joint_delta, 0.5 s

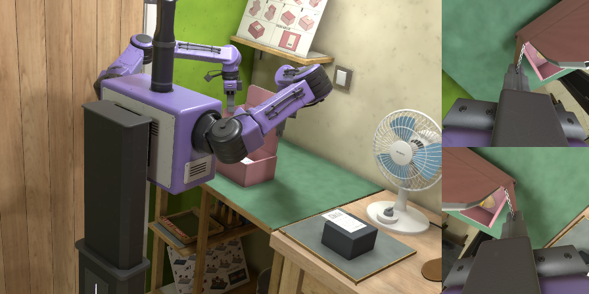R joints 124 21 54 85 -34 -79 38, 564 -82 210, 10 8 -99, 55 -83 -2, 2. L joints 112 34 67 76 -39 -94 14, 606 184 212, 6 -11 -99, -79 -62 1, 2. Torso joints 816. Base. Camera -941 -1040 864, 72 58 -38, 66 -75 10

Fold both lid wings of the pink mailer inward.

R559396428489562536825498 L571465418565496562859498 B500500500
